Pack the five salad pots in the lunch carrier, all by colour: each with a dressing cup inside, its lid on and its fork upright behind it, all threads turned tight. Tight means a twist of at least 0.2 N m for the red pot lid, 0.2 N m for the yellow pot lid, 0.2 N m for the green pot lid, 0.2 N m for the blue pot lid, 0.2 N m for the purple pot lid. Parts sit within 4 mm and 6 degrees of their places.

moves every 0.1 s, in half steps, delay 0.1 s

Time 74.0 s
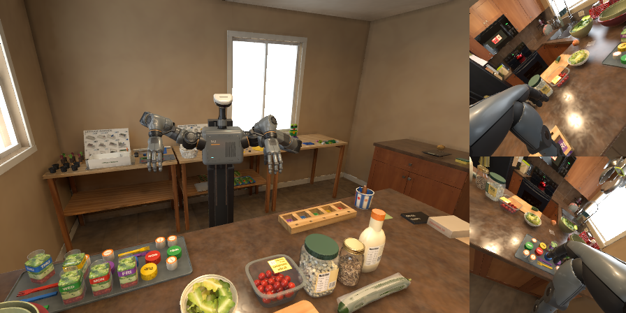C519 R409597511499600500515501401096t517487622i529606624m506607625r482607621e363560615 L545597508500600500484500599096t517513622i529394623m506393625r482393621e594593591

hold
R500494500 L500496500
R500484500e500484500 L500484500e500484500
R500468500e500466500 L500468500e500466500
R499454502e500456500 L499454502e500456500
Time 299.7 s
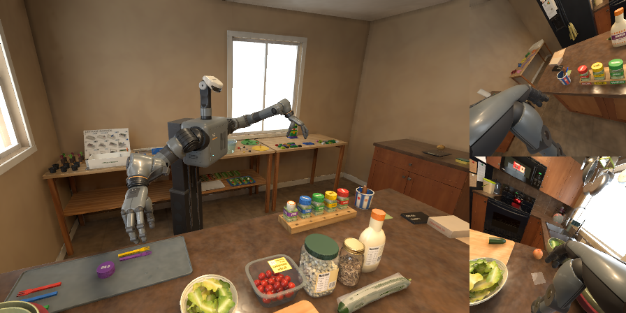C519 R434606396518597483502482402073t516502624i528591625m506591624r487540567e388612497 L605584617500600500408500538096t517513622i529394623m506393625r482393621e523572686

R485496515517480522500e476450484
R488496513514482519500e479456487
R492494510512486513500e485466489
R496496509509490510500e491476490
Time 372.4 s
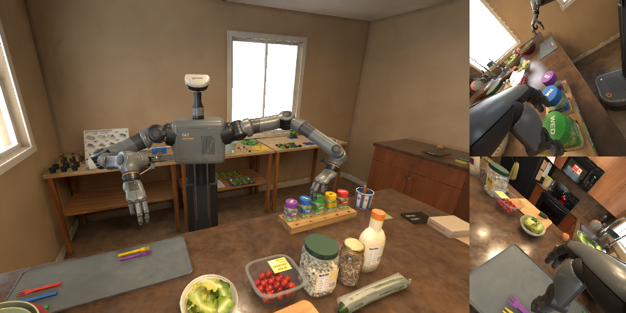C519 R412623442500600500547500411070t517503624i527590625m506590625r487540567e335594523 L613637516500600500580500560070t517497624i527410625m506410625r487460566e577552581

L500500500500482500500
L497502501500452500500e489534575
L498502504502420501500e476554611
L500496504500402500500e465558617
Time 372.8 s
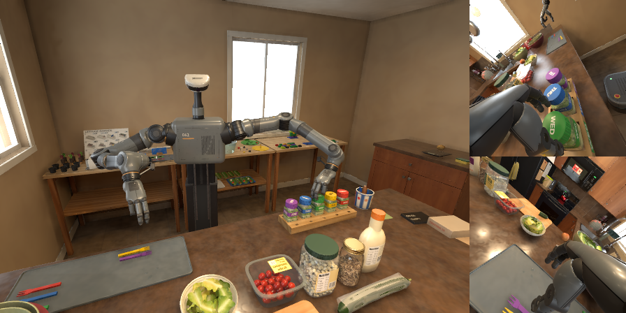C519 R412623441500600500546500411070t517503624i527590625m506590625r487540567e335594523 L613638516500600501567500574070t517497624i527410625m506410625r487460566e576556589

L499496502498402499500e460542598
L500504500498416499500e464530572
L500510496500436500500e475522546
Re500502500 L498518495500464500500e486522523
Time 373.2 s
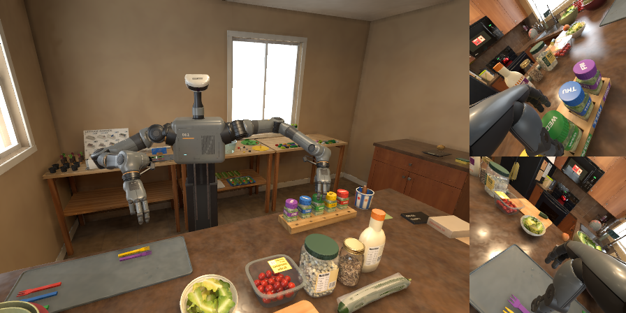C519 R412623442500600500547500411070t517503624i527590625m506590625r487540567e335594523 L613638517499600500500500600070t517497624i527410625m506410625r487460566e567566611

L499522497e495520507
R502498501 L500516500e500510500
Le500502500
hold
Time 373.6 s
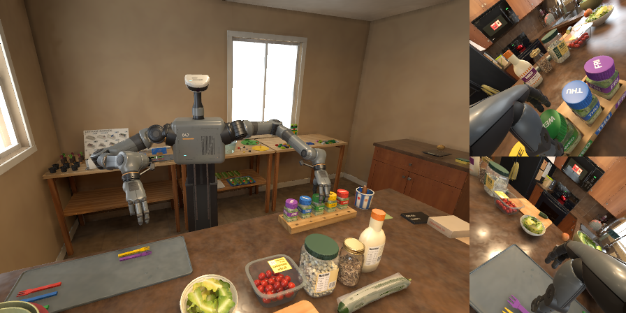C519 R412623442500600500547500411070t517503624i527590625m506590625r487540567e335594523 L613642516499600500490500599070t517497624i527410625m506410625r487460566e566569612

hold
Lt500497500i500502500m500503500
Lt500495500i500504500m500505500
Li500504500
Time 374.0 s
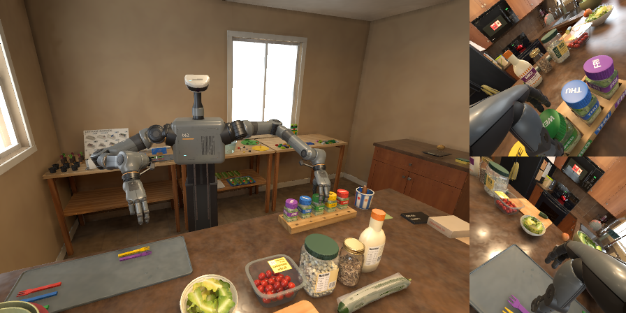C519 R412623442500600500546500411070t517503624i527590625m506590625r487540567e335594523 L612641516500600500490500599068t517495624i527411625m506411625r487460566e566568612

Lt500495500i500504500m500505500
Lt500496500i500504500m500505500
Lt500496500i500505500m500505500
Lt500501500i500505500m500506500
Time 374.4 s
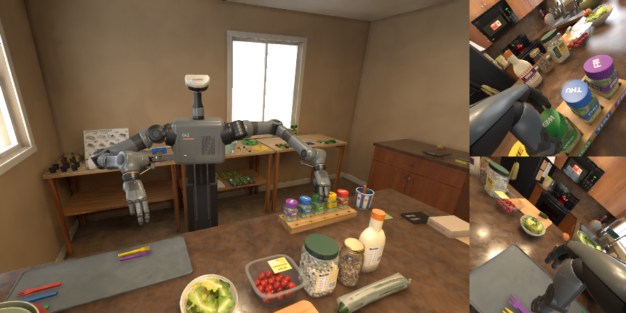C519 R412623442500600500546500411070t517503624i527590625m506590625r487540567e335594523 L613642516499600500490500599058t517491624i527416625m506417625r487460566e566568612

Li500505500m500506500
Li500505500m500506500
Li500505500m500501499
Li500505500
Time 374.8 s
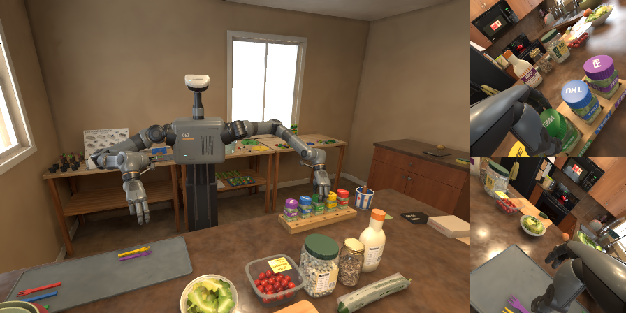C519 R412623442500600500546500411070t517503624i527590625m506590625r487540567e335594523 L613641516499600500490500599054t517492624i526422625m506422625r487460566e566568612

Lt500496500i500501500m500503499
Lt501487499i500505499m500507498r500499498
Lt501479498i499508498m500511498r500500497
L500500500500504500500t501477497i499510498m500511497
L500500500500524500500t501477497i499512498m500512497r500500497e500542496
